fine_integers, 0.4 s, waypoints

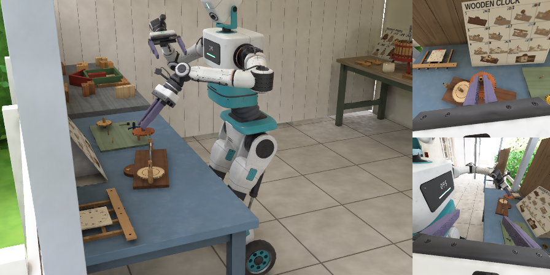R 305 -124 335, -1 91 -41, 100 -1 -5, 128. L 580 379 176, 70 9 -71, 14 -99 0, 13. Base. Camera 962 2072 784, -33 -87 -36, -93 36 -1
30530,-12414,33468,-15377,-14700,-9440,12800,58041,37946,17554,-28530,-1964,-11811,1273,0,0,0

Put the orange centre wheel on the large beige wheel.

30543,-12417,33473,-15386,-14706,-9433,12800,57117,42802,17257,-28331,-2456,-11626,0,1,0,0
